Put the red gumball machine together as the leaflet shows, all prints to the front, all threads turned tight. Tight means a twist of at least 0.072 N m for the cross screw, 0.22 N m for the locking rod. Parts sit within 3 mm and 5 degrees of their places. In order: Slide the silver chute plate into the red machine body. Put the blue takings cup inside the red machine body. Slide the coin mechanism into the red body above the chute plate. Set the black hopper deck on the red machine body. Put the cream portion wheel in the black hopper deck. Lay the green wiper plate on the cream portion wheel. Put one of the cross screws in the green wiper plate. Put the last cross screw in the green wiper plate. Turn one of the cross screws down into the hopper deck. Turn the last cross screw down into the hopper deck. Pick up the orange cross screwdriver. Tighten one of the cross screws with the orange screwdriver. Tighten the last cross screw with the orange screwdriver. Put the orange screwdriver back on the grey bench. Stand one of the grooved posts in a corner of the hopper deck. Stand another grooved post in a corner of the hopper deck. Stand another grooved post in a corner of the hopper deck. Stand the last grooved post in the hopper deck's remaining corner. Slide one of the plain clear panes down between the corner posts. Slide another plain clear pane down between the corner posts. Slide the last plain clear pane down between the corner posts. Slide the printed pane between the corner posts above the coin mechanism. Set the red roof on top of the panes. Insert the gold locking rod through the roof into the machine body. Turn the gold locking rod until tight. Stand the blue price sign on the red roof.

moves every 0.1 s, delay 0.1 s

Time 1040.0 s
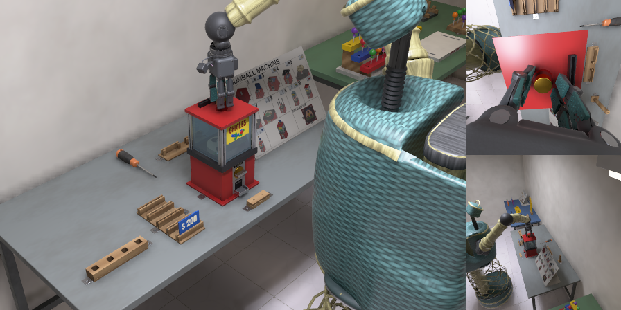C533 R488717656500600500449499586042e591601673

R500501500499443499500
R499500499499444500500e506529528
R499500499500445500500
R500501500500445500500e503527523
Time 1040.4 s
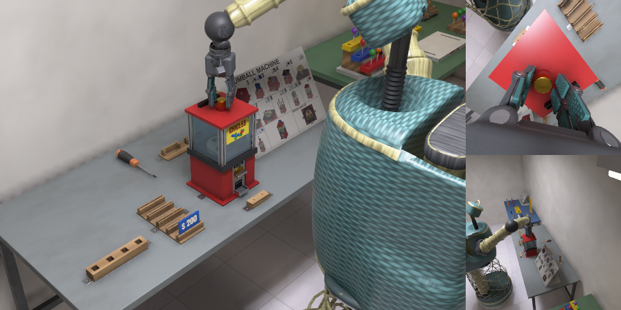C533 R488717656500600500401500515042e594613687

R500501499499446500500
R500500500499447500500e503525518
R500500500500447500500
R500500499500447500500e501522515
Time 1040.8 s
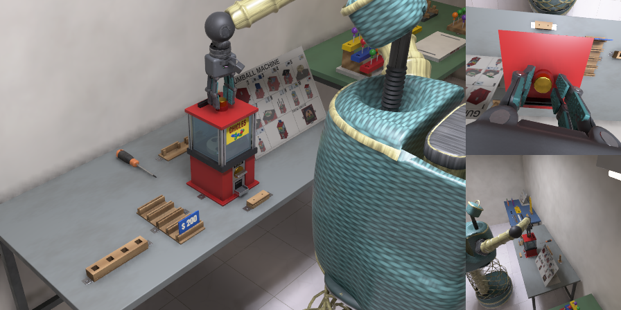C533 R488718656500600500422500437042e596625696

R500500499500457500460
R500501500500479500460
R500500499500495500460
hold
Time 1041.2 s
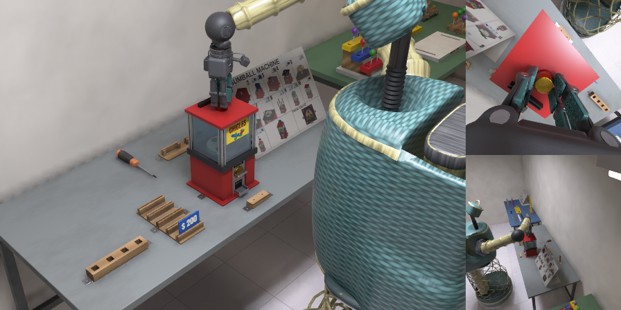C533 R488718656500600500471500404030e596631700

R500500500500511500500
R500500500500531500500e499489493
R499500500500546500500
R499500500500553500500e498479485
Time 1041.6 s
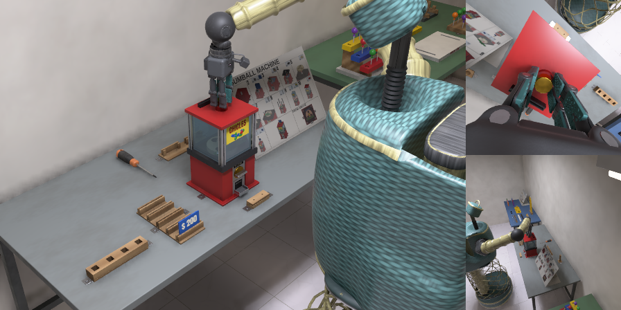C533 R488718656500600500451500413029e596629699

R499500499501554500500
R499500499501554500500e497476481
R499500499501554499500
R499500499500555499500e495474477
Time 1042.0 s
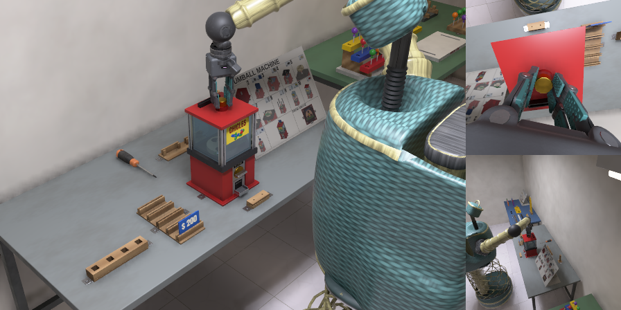C533 R488718656500600500403500476029e596619692

R499500499500557500500
R499500499501557500500e493472472
R499500499501557500500
R499499499501557500500
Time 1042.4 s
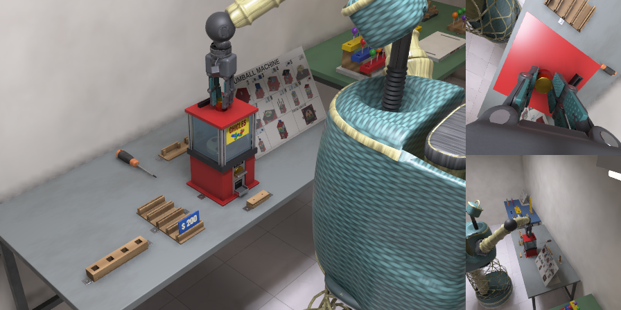C533 R488718656500600500418500558029e593608681

R499499499501557500500e489471462
R499499499501557500500
R499499500501557500500
R499499500501557500500e483475454
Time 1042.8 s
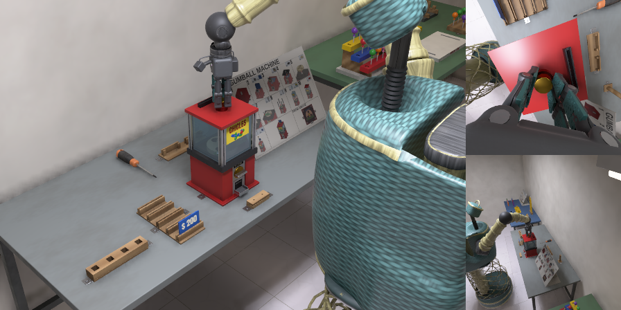C533 R488718656500600499492501600029e589595665

R499499500501557499500
R499499500501557499500
R499499500502556499500e479482448
R499499500502556499500
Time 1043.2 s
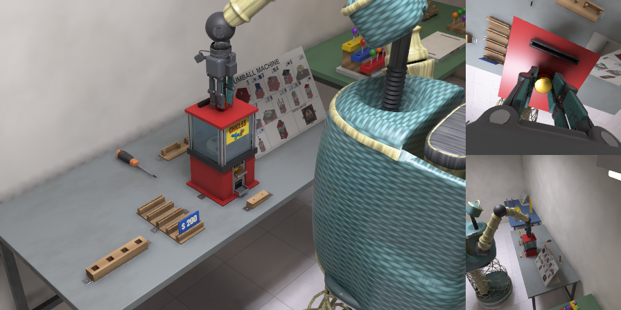C533 R488718656500600499572501570029e582585645

R500499500501557499500
R500499500501558499500
R500499500502555499500e475495448
R499499500502539499500
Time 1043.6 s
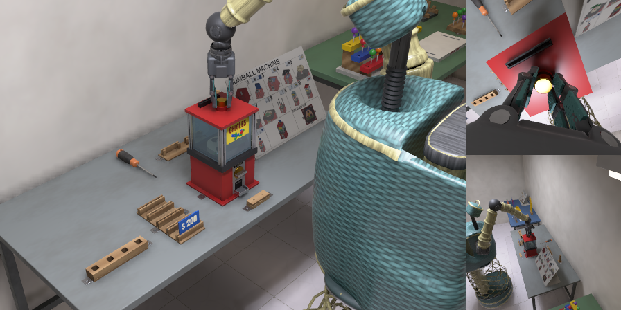C533 R488718656499600499600500491030e572581624

R499499500501523499500
R499499500500516500500
R499499500500513500500
R499500500500508500500
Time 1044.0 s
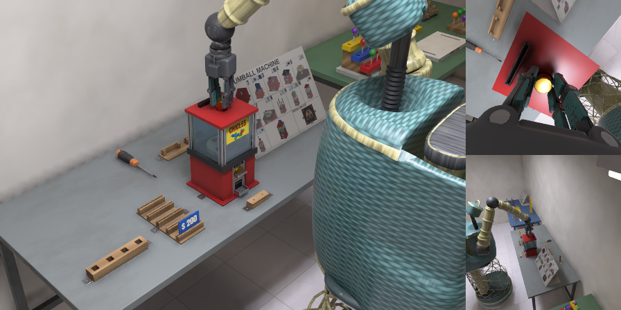C533 R488718656500600500586500449030e566580612

hold
hold
R499500500500510501500
R499500500500518501500
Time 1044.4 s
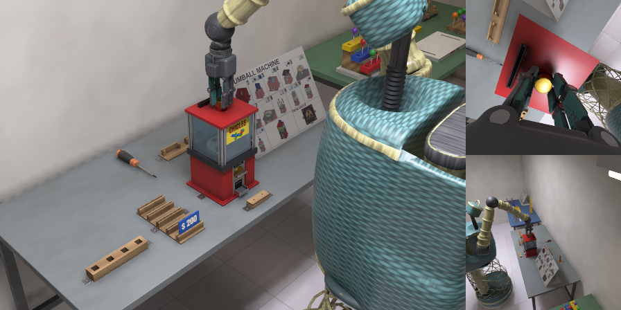C533 R488718656500600500583500444029e565580610

R499500500500513500500
hold
R499500500500502500500
hold
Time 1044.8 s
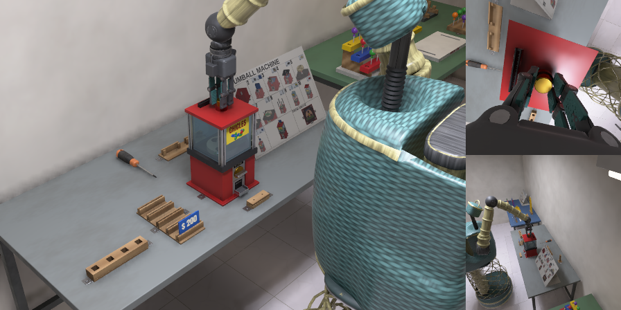C533 R488718656500600500572500431030e563581606

hold
R499500500500509500500
R499500500500517500500e496501491
R499500500501513500500
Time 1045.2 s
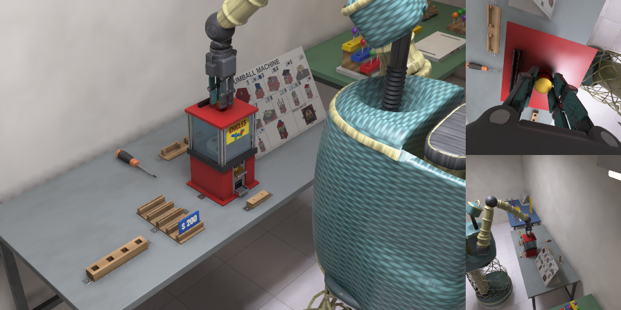C533 R488718656500600500567500426030e562581604

hold
hold
R499500500500501500512
Re503499504
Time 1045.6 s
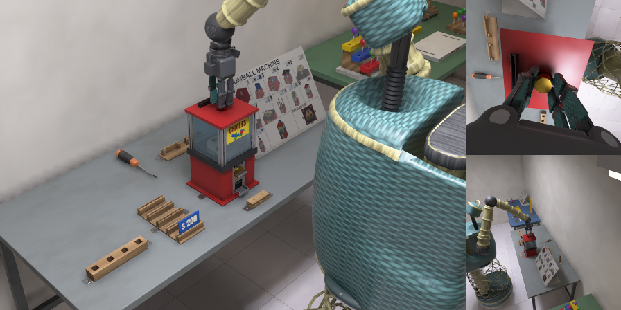C533 R488718656500600500558500419029e561581602

hold
hold
R501500499500495500500
R500500499500475500500
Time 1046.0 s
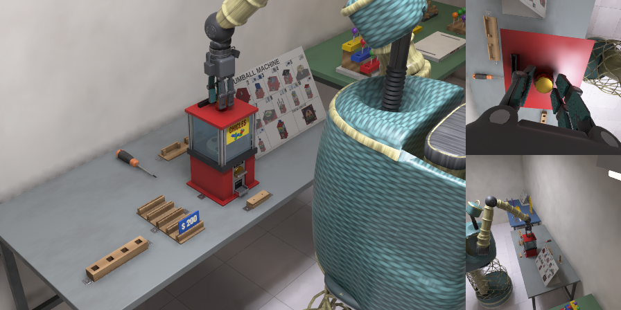C533 R488718656500600500558500418042e562581604

R500500500499453500500
R501500501499443500500
R501500501500442500500
R499500499500442500500e525506553
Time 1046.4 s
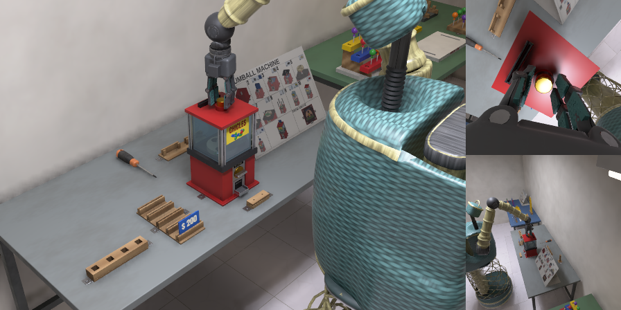C533 R488718656500600500594500466042e569580618

R499500498499442500500
R500500501499443500500
R500500501500443500500
R500500499500442500500e520519551
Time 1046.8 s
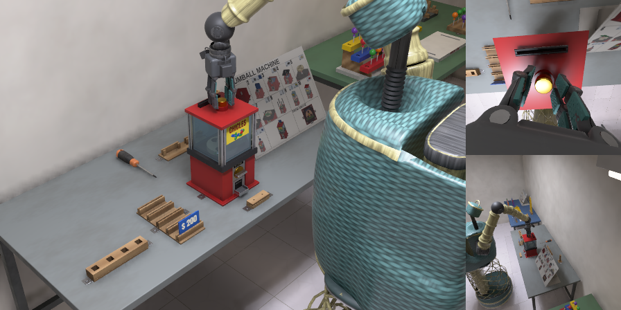C533 R488718656500600500586500552042e580584641

R500500499499442500500
R500501501499442500500
R500501500500442500500e514527544
R500500498500442500500
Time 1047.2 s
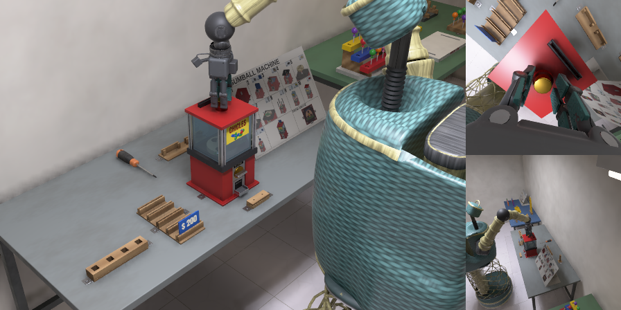C533 R488718656500600500502500600042e589597667

R499500499500442500500
R500500500499442500500e509530536
R500500499499443500500
R500501500500444500500e506529530
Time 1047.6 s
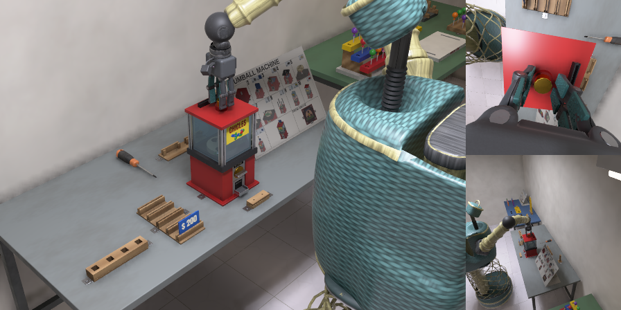C533 R488718656500600500431500572042e593606679

R500501499500444500500
R499500499500445500500e503527523
R499500500500445500500
R500500500500446500500e502525519
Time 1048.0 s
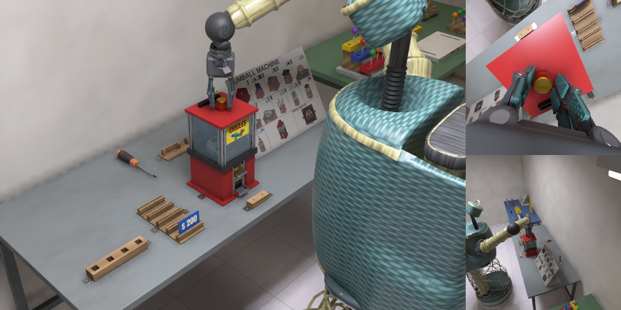C533 R488718656500600500400500494042e595618691

R500500499500447499500
R500500499500447499500e501522515
R500501499499447500500
R500501500499458500460
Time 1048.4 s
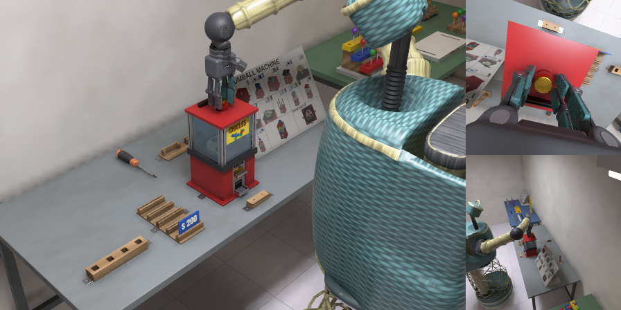C533 R488718656500600501437501423042e596629698

R500500500500479500460
R500499499500494500460
hold
hold
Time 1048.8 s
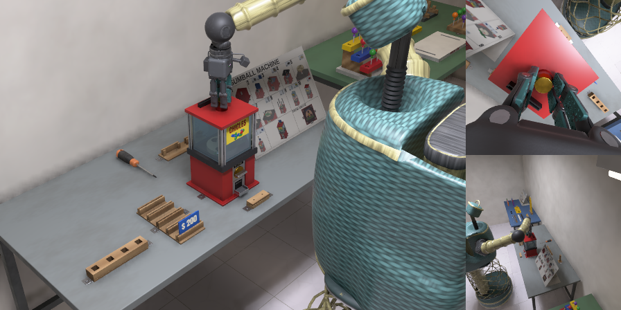C533 R488718656500600500471500404030e596633701

hold
R500499500500510500500e499499499
R500499499500531500500
R499499500500547500500e499482489
R499499500501554500500
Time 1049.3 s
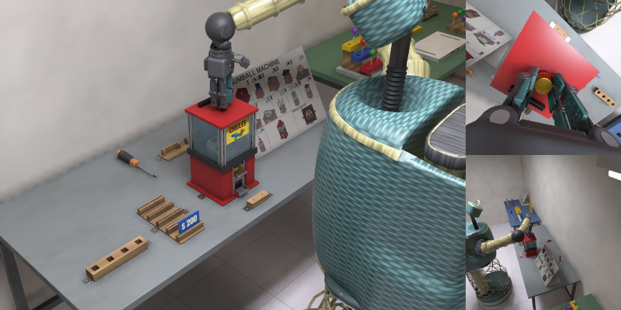C533 R488718656500600499453499412030e596631700

R499499500502556500500e497476483
R499499500501556500500
R499500500500556500500
R499500500500556500500e496475478
